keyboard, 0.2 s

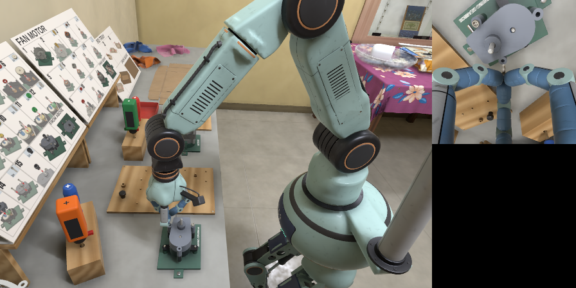R -81 570 440, 0 100 1, -86 0 -50, 3, tips 0 -10 133, 8 4 133, -8 5 133. Base. Camera 671, 5 60 80, 100 -8 0

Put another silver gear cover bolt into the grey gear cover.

> d1 f1 s3 x2
